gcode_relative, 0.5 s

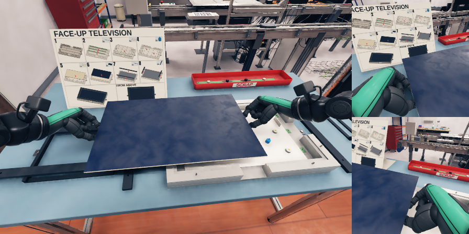R 443 -272 77, 0 54 -84, 100 -1 -1, 8, tips 15 30 125, 15 63 125, 6 44 74, -10 40 66, -21 39 60. L 443 187 74, -1 -54 -84, -100 -1 2, 7, tips 13 -32 124, 15 -65 125, 7 -44 73, -10 -40 65, -22 -39 59. Base. Head -6 40. Camera 132 -9 446, 69 -8 -72, -10 -99 1

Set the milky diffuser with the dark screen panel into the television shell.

T1 G91 G1 X2.0 Y-117.8 Z0.0 A0.0 B0.0 C0.0 S7.0
T1 M100 (thumb) -4.4 2.8 0.5
T1 M100 (index) 0.2 1.1 0.6
T1 M100 (middle) 0.1 0.1 -1.0
T1 M100 (ring) 0.1 -0.3 -1.2
T1 M100 (little) -0.4 0.0 -1.1
T2 G91 G1 X2.4 Y-117.2 Z0.4 A0.0 B0.0 C0.0 S6.9
